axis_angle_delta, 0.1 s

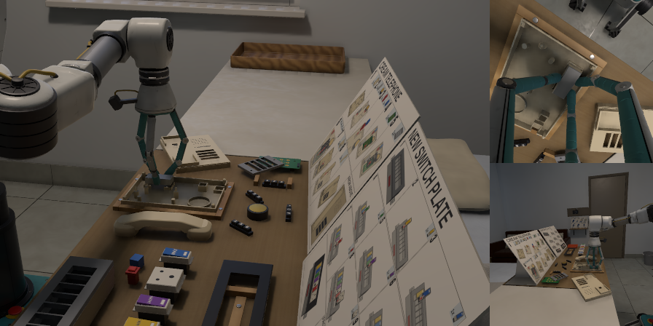R 478 -33 808, 2 -1 -100, -3 100 -1, 21, tips 0 -25 200, 10 7 199, -12 7 198. Camera 809 -1050 1295, -13 91 -40, 99 15 2

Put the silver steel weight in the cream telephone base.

position: 0.0 0.0 -0.3; rotation: 0.01 0.59 0.81 0.1; gripper: 0.6; thumb: 0.0 1.1 -0.3; index: -0.1 -0.9 -0.2; middle: 0.0 -0.6 -0.1
